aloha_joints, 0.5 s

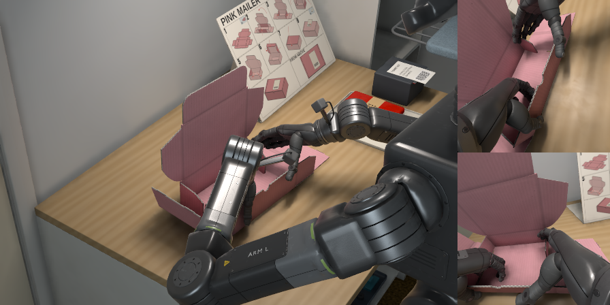R joints 26 36 -37 120 25 -56 84, 481 -75 71, 17 72 -68, 97 -25 -2, 96, tips 15 -25 115, 21 120 115, 7 121 116, -13 125 110, -28 118 91. L joints 55 30 -62 107 48 -79 27, 444 52 22, -17 9 -98, -77 60 19, 41, tips 15 -20 124, 24 -76 125, 6 -76 125, -10 -40 66, -21 -39 60. Torso joints 239. Base. Camera -302 944 1044, 54 -60 -59, -75 -67 0
[0.957, 0.521, -1.089, 1.871, 0.831, -1.387, 0.478, 0.43, 0.015, -0.020, 0.124, 0.024, -0.076, 0.125, 0.006, -0.076, 0.125, -0.010, -0.040, 0.066, -0.021, -0.039, 0.060, 0.446, 0.636, -0.640, 2.095, 0.440, -0.979, 1.460, 1.00, 0.015, -0.025, 0.115, 0.021, 0.120, 0.115, 0.007, 0.121, 0.116, -0.013, 0.125, 0.110, -0.028, 0.118, 0.091, 0.239, 0.000, 0.000, 0.000]

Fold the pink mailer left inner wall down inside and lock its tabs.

[0.935, 0.545, -1.092, 1.915, 0.791, -1.366, 0.494, 0.58, 0.014, -0.016, 0.124, 0.024, -0.086, 0.126, 0.006, -0.087, 0.128, -0.010, -0.040, 0.066, -0.021, -0.039, 0.060, 0.255, 0.591, -0.610, 2.025, 0.150, -0.645, 1.438, 1.00, 0.015, -0.027, 0.114, 0.021, 0.121, 0.115, 0.002, 0.124, 0.115, -0.011, 0.117, 0.115, -0.028, 0.118, 0.091, 0.239, 0.000, 0.000, 0.000]
